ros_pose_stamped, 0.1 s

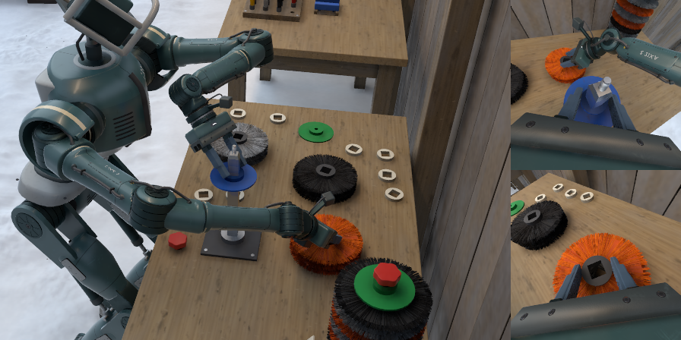R 652 -40 809, 30 68 -66, 91 -41 -1, 53. L 421 -86 979, 68 -28 -68, -37 -93 2, 48. Base. Camera 849 -1239 1932, -24 75 -62, 94 33 3
right_pose: {position: {x: 0.6519, y: -0.0405, z: 0.8087}, orientation: {x: -0.767, y: -0.495, z: -0.342, w: 0.225}}
right_gripper: {position: 0.0527}
left_pose: {position: {x: 0.4208, y: -0.0864, z: 0.9790}, orientation: {x: 0.899, y: -0.170, z: 0.394, w: 0.084}}
left_gripper: {position: 0.0484}
base: {forward: 0.0000, left: 0.0000, turn_left: 0.000}

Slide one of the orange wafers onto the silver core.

right_pose: {position: {x: 0.6516, y: -0.0405, z: 0.8087}, orientation: {x: -0.767, y: -0.494, z: -0.342, w: 0.224}}
right_gripper: {position: 0.0128}
left_pose: {position: {x: 0.4200, y: -0.0867, z: 0.9270}, orientation: {x: 0.900, y: -0.170, z: 0.394, w: 0.084}}
left_gripper: {position: 0.0388}
base: {forward: -0.0001, left: -0.0002, turn_left: 0.000}
